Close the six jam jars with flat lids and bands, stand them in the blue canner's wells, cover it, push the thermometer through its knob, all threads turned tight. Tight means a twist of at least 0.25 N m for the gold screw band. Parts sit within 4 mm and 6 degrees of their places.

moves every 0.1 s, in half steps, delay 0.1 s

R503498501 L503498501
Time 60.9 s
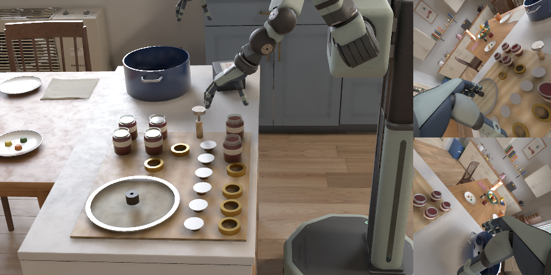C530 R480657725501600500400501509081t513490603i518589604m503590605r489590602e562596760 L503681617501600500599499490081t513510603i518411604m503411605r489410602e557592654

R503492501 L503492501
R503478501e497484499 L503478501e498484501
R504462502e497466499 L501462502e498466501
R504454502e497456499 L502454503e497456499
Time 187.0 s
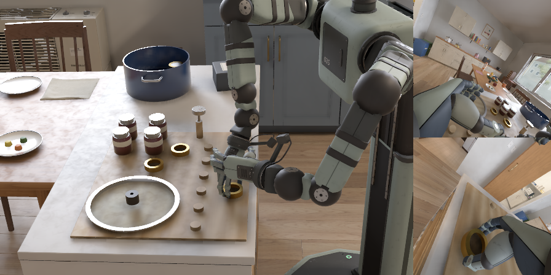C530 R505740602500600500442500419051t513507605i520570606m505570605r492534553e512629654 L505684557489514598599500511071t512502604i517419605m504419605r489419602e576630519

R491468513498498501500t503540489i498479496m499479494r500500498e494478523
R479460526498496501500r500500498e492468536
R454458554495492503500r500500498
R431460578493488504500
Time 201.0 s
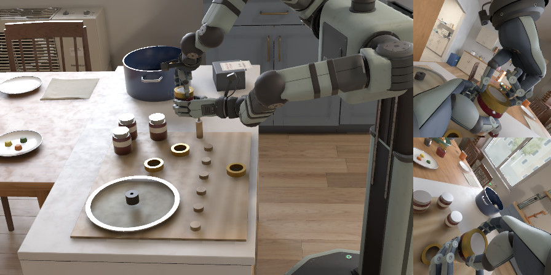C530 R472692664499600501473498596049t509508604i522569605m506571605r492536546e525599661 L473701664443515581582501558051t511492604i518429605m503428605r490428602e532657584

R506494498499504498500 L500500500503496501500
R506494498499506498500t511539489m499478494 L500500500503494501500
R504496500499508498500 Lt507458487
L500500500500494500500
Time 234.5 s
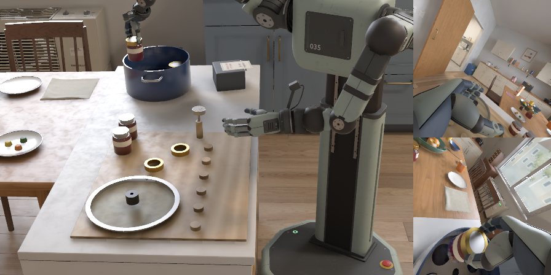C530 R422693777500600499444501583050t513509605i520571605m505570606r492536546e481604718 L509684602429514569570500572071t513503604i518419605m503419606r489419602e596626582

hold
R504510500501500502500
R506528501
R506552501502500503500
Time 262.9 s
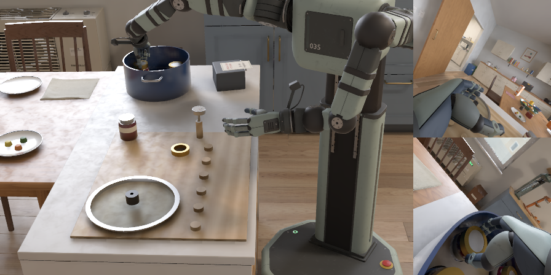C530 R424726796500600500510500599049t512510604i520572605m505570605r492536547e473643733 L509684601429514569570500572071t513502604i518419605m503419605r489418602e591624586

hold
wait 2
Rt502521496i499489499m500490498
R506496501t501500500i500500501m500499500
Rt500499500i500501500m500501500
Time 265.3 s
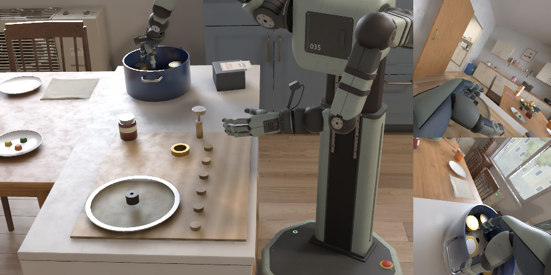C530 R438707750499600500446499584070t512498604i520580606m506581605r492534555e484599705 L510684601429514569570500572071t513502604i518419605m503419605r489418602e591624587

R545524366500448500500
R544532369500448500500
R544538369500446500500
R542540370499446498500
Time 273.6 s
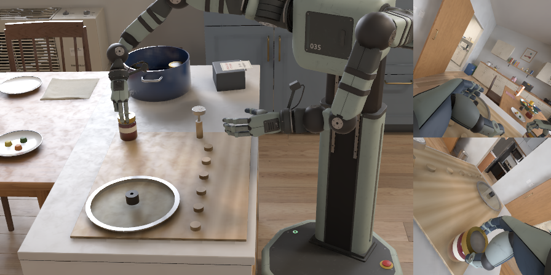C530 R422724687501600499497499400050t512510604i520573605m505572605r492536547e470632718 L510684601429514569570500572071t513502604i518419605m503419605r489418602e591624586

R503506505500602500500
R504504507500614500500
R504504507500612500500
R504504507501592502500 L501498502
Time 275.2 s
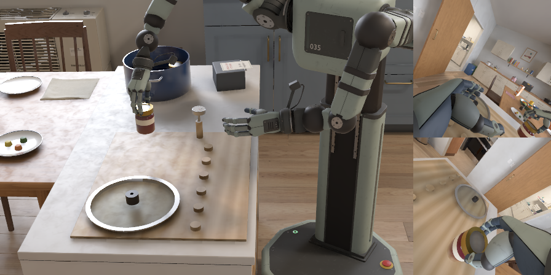C530 R444705661501600499488499401050t513510604i520573605m505571605r492536547e482602701 L509684602429514569570500572071t513502604i518419605m503419605r489418602e591624587

R585464400500390500500 L503500501500502500500
R585464400500392500500 L491506504500506500500
R585464403500392500500 L471516507500512500500
R583464404499390498500 L444532512501522502500
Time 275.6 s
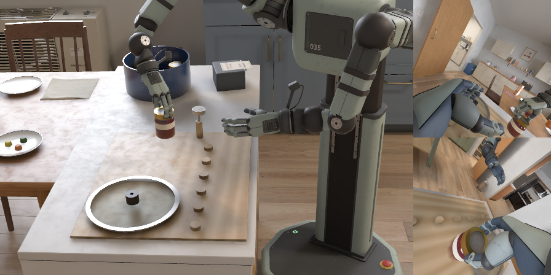C530 R461698640501600501563500422050t513510604i520573605m505571605r492536547e484605684 L508685602431514571572500570071t513502604i518419605m503419605r489418602e589626587

R575468413501394497500 L421544518500530500500
R558476434502400499500 L413548523500530500500
R539484458500406500500 L415544526498530501500
R525490479500406500500e497562454 L427538535498524501500e471610526
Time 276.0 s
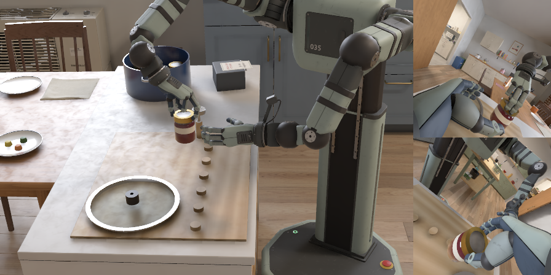C530 R474692623501600502599499488050t513510604i520573605m505571605r492536547e484615670 L491694606447513584585500553071t513502604i518419605m503419605r489418602e580645591

R514494496500400500500 L441528545500516500500
R508494502501396502500 L456520550500508500500
R507496503501398502500e526534448 L468512554
R506498501503418501500e533512455 L480506546
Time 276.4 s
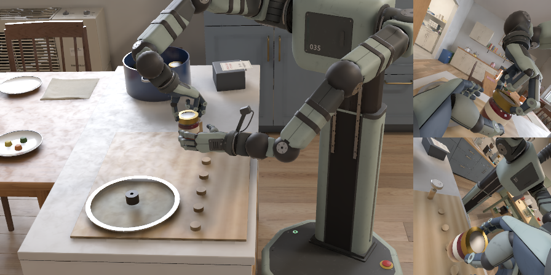C530 R476691621499600501582500557050t513510604i520572605m505571605r492536547e487623660 L479701616457514589590500543071t513502604i518419605m503419605r489418602e575658598

R506498501503444501500 L488502534
R505496504500468500500e520498480 L497500521
hold
R502496503
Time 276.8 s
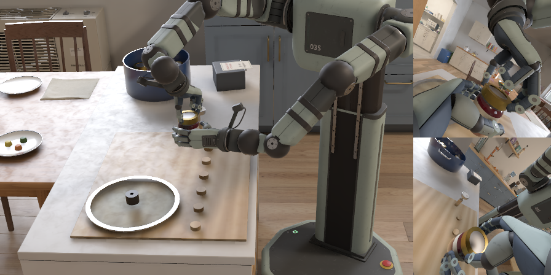C530 R476692621499600502557499582050t513510604i520573605m505571605r492536547e492623656 L477701621457514589590500544071t513502604i518419605m503419605r489418602e573658600

R504498502501500502500
L503498501
hold
hold
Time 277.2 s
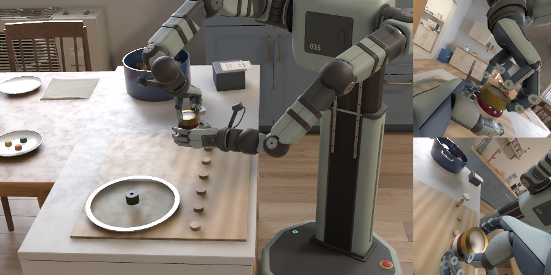C530 R476692621499600502556499583050t513510604i520573605m505571605r492536547e492622655 L476702622457514589590500544071t513502604i518419605m503419605r489418602e573658600

R504496502
Rt503540487m500480496
L505496504
hold
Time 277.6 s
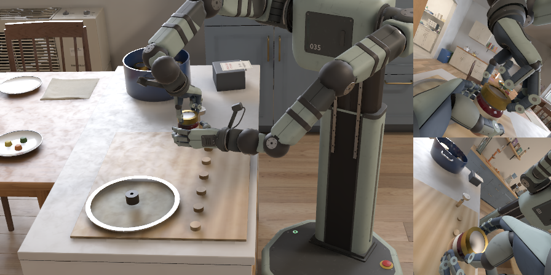C530 R476692621499600502556499583050t512510604i520573605m505572605r492536547e492622655 L476701622457514589590500544071t513502604i518419605m503419605r489418602e573658600

hold
Lt500499500r500501500
Lt500496500i500503500m500504500r500505500
Lt500495500i500505500m500505500r500506500
Lt500495500m500505500r500506500
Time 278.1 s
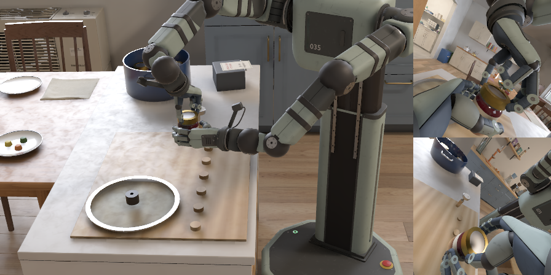C530 R476692621499600502556499583050t512510604i520573605m505572605r492536547e492622655 L476701622457514589590500544065t513499604i518422605m504422605r489422602e573658600

Lt500495500i500504500m500505500r500506500
Lt500495500i500505500m500505500r500505500
Lt500495500m500505500r500505500
Lt500495500i500505500m500505500r500500501
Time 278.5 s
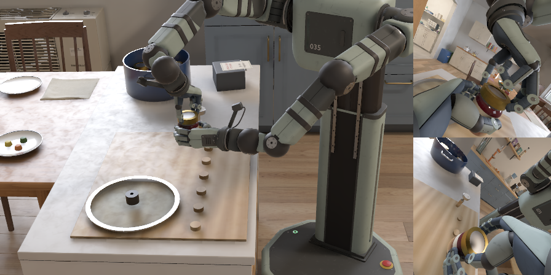C530 R476692621499600502556499583050t512510604i520573605m505572605r492536547e492622655 L476701622457514589590500544055t513495604i518427605m504427605r489428602e573658600

Lt500499500i500500499m500501500r500501500
Lt500483499i500508500m500504499r500502500
Lt502468494i500516498m500509498r500504500
Lt503459489i499522497m500512498r501506500
Li499522497m500512498
R504496502498514501500 L504496502500498500500t503460488i499524496m500514497
R504496502498534501500 L504498502500494500500r500507499
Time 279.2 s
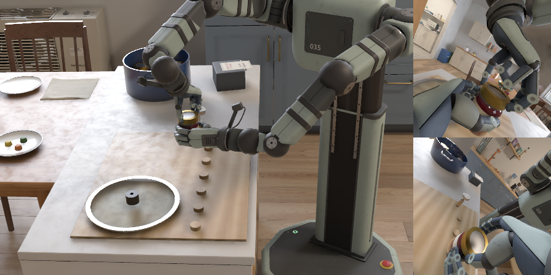C530 R476692621499600502557499582050t512510604i520572605m506572605r492536547e492622656 L476701622457514589590500544051t513492605i517428605m503428605r490428602e573657600

R504496502498562501500 L504498502500488500500
R502498503500586500500 L505498504500484500500
R502496503499600498500 L505498504500482500500
R502496503497604499500 L507498503500480500500
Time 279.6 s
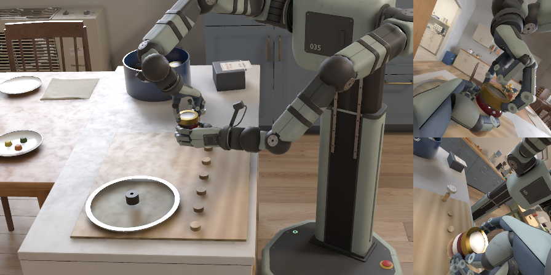C530 R476692621500600502589499546050t511510604i520572605m506572605r492536547e486619664 L476701622449514585586500552051t513492605i517429605m503429605r489429602e573652599

R504494502498604501500 L506498501500480500500e506488491
R504494502498604501500 L507498503500480500500
R504494502498604501500 L508498502500482500500
R502494503500604500500 L507498503500482500500
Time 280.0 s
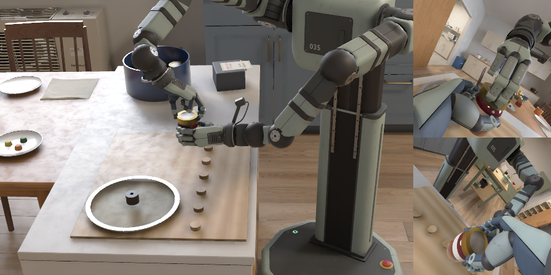C530 R476692622501600501596500471050t511510604i520572605m506572606r492536547e486607676 L477701622437514577577501563051t514492605i517429605m503429605r489429602e573649598

R502494503499604498500 L504498502500480500500
R502494503497604499500t507540487m499479494e518450553 L504498502500480500500
R502494503498604501500 L505498504500482500500
R504494502499606503500 L507498503500480500500
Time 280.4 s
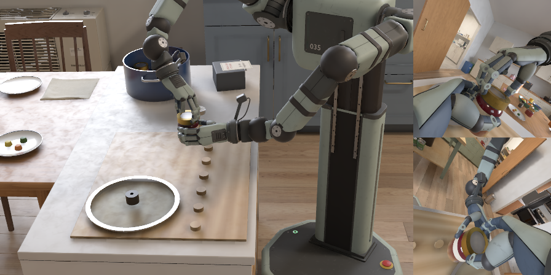C530 R476692622502600500550499413050t511510604i520572605m505572606r492536547e490596686 L477701622427514567568501573051t514492605i517429605m503429605r489429602e573647598

R506494501498604501500 L506500501500480500500
R507494500498604501500 L506500501502480499500t501459487m501513498
R506494501500604500500 L506500501502482499500
R506494501498600501500 L506500501500482500500
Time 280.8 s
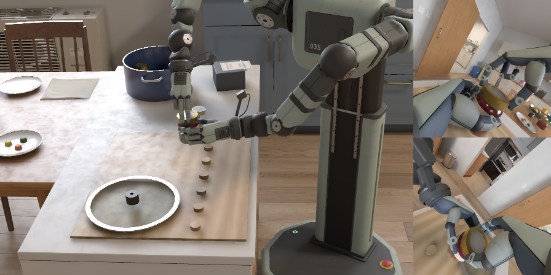C530 R476692623502600499476500403050t512510604i520573605m505572605r492536547e500587685 L477701622419514557557500582051t514492605i517429605m504429605r489429602e573646598

R506494501498600501500 L506500501500480500500
R506494498498598501500 L504500502500480500500
R506496498500600500500 L504502502500482500500
R506496498500604500500 L504502502500482500500
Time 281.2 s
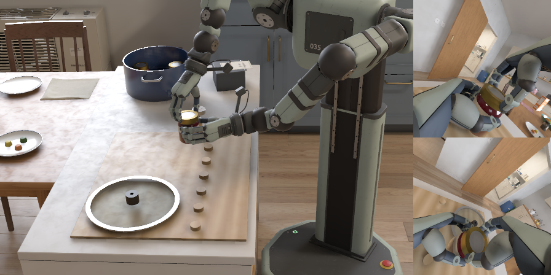C530 R476692623501600498418500443050t513510605i520573605m505571605r492536547e518585669 L477701622412514545546501589051t513493605i518430605m504429605r489429602e572647599

R506496498501606502500 L504500502502480499500
R504494500499608503500 L504500502503480501500
R504494500498598501500 L504502502501482502500
R503496501498580501500 L502502503500486500500
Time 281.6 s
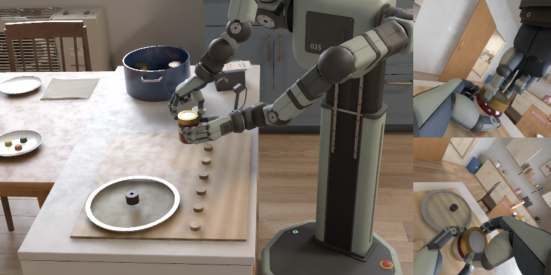C530 R477692623499600499401499515050t514510605i520573605m505571605r492536547e528592656 L477701622407513533533500594051t513492605i518430605m504429605r489429602e571650600

R504496502500558500500t502540487m500480495 L502502503499488498500
R504494502500540500500 L502502503500492500500
R504494502500528500500 L501500502500496500500
R504494502500518500500 L500500500500496500500
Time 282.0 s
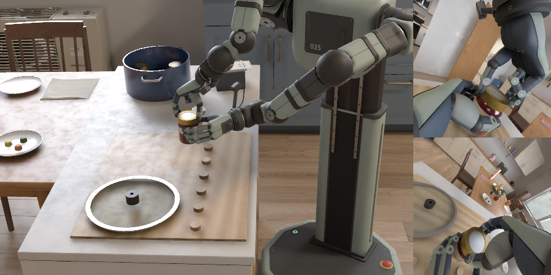C530 R477692622499600499414499552049t510510604i520572605m506572605r492536547e527596652 L477701623405514526527500596051t513493605i518430605m504429605r489429602e571652601

R504494502500512500500
R504494502500508500500
Rt510539487m499478494
hold
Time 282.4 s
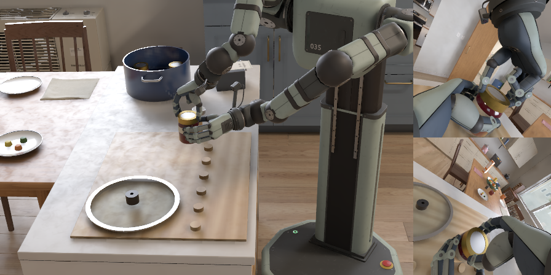C530 R477692622498600499419499558049t507511604i521572605m507572606r492536547e527597651 L477701623404514525526501597051t513493605i518430605m504429605r489429602e571652601

R504494502500502500500t512539487
hold
R504494502
Rt512539487i496478497m497478494
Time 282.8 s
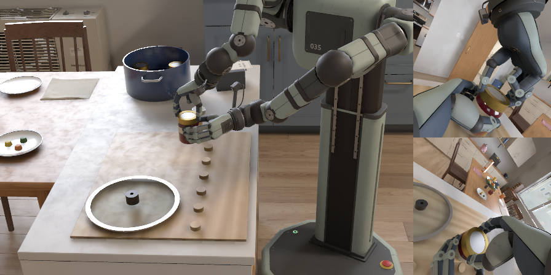C530 R477692622498600499419499559049t509510604i521572605m507572606r492536547e527597651 L477701623404514526526501597051t513493605i518430605m504429605r489429602e571652601

R504494502500502500500 L501502502500494500500
R504494502500504500500
R502494503499506498500t512540486 L501500502500494500500
hold
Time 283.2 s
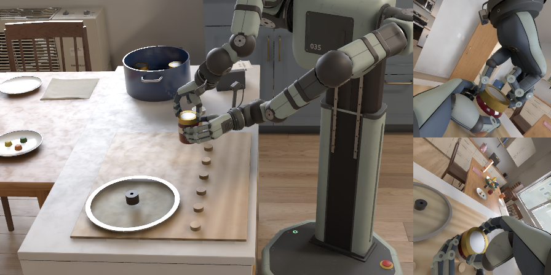C530 R477692622498600499420499560049t509510604i521572606m506572605r492536547e527597651 L477701623404514524525501597051t513493604i518430605m504429605r489429602e571652601

hold
R504494502
Rt513540486 L502502499
hold
R504494502500496500500 Lt501476496i500512499m500507499r500504500
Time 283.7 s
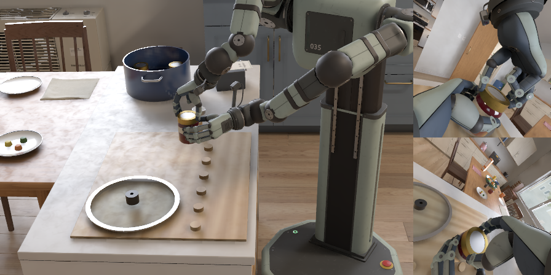C530 R477692622498600499420499560049t510510604i521572606m505572605r492536547e527597651 L477701623404514524524501597051t513493604i518430605m504429605r489429602e571652601

R504494502500476500500 Lt500498500i500501500m500501500r500501500
R504494502500470500500 Lt500501500i500499500m500499500r500499500
R504494502500482500500
Rt505540486i497477496m501482495 Lt499500500i500499500m500499500r500498500
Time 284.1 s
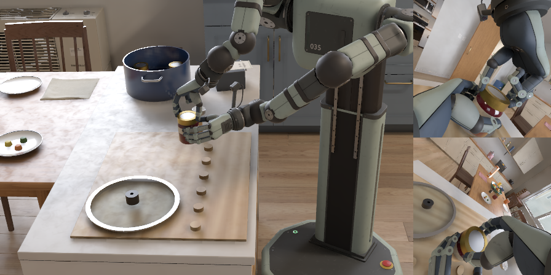C530 R477692623499600499412499547049t520510604i519573606m504569605r492536547e528595653 L477701622404514523523501597055t513495604i518428605m504428606r489428602e571653601

R502496499t500540487m501483496 Lm500499500r500498500
Lt500504500i500497500m500495500r500495500
Rt496540487i499478497 Lt500507500i499493500m500491500r500493500
Lt500508500i499488500m500490500r500490500
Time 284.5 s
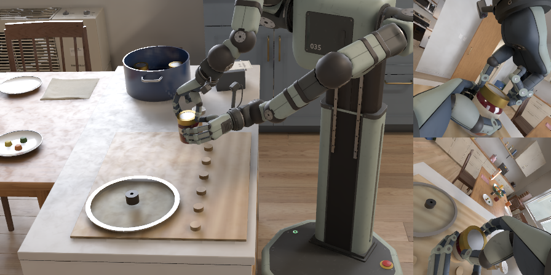C530 R477692622499600499411499546048t523510604i517573605m503569605r492536547e528595653 L477702622404514522523501597060t513497604i518425605m504424606r489425602e571653601

Rt494540487i500478497 Lt500505500
Li500498500m499498500r500497500
Li500503500m499501499r500501500
Rt497540487m502482495 Lt500499500i500504500m499502499r500502500
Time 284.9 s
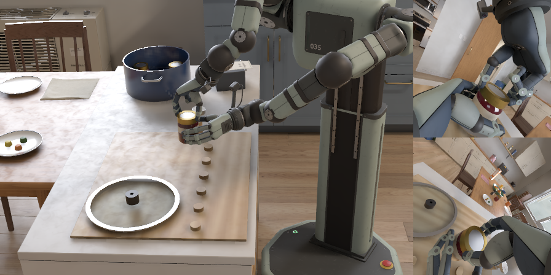C530 R477692623499600499411499546049t518510604i519573605m504570605r492536547e528595653 L477701622404514522523501597075t513503604i517416606m504416606r489417602e571653601

R502498503 L502498499i500503500m500502500
R502500503
Rt500540487
hold
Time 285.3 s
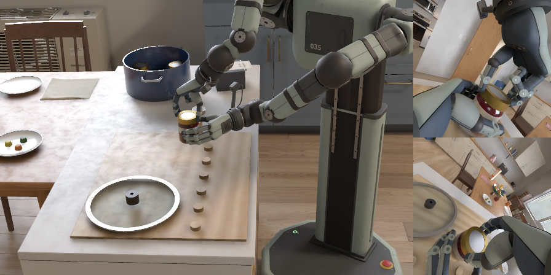C530 R477692623499600499411499546049t513510604i520573605m505571605r492536547e528595653 L477701622404514522523501597071t513502604i517419606m503419605r489418602e571653601

R501496502
hold
hold
L521494496501506502500
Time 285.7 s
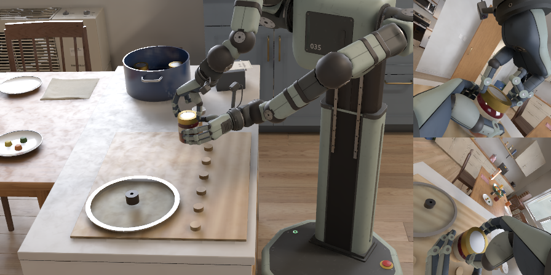C530 R477692623499600499411499546049t510510604i520572605m505572605r492536547e527595653 L477701622404514522523501597071t513502604i517419606m503419606r489418602e571653601

R504498502 L545490488501512502500
L577484472500520500500
R505496504 L599482458500526500500e513416487
R501496521 L612476437500526500500e527438475
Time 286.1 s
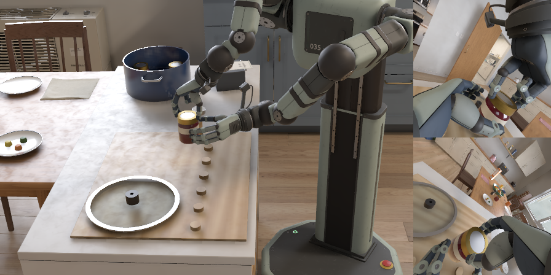C530 R477692623499600499411499546049t510510604i520572605m505572605r492536547e527595653 L488699618406514533533500594071t513502604i517419606m503419606r489418602e573639598

R496496541 L616474425500522500500e562474438
R487496575 L616472418500520500500e607492407
R482496605t505539487m500479495 L617472415499520503500e640496400
R477496627 L618472417499522503500e655488416
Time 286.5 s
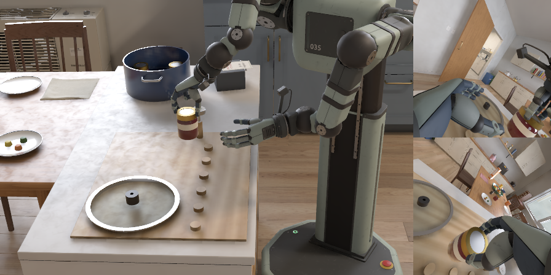C530 R475692634499600499411499546049t510510604i520572605m505572605r492536547e524589660 L511694602413515547547499588071t513502604i517419606m503419606r489418602e592635582

R477496634 L615472421498522501500e647474443
R473494639 L614472419500522500500e638468466
R470496638 L612474418500522500500e613470484
R464498633 L607476422500520500500e598478494
